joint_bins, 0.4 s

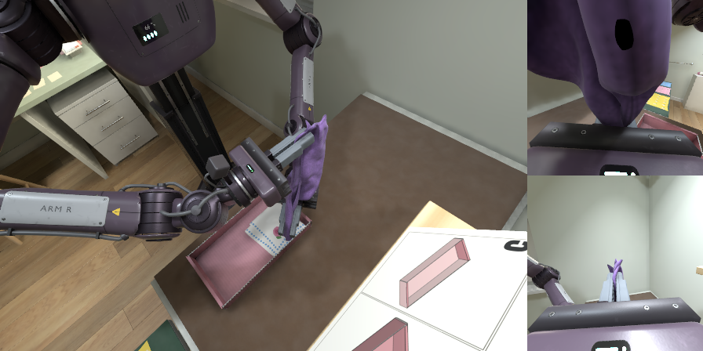R joints 65 52 -95 102 18 35 71, 511 11 406, 16 98 14, 99 -17 1, 4. L joints 28 26 -70 78 9 20 39, 543 -83 193, 54 -84 0, -84 -54 0, 16. Torso joints 826. Base. Camera 696 -196 736, -46 28 -84, 68 72 -14

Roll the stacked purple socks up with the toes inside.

131 130 130 132 125 126 130 0 123 123 133 122 138 148 126 43 128 128 128 128
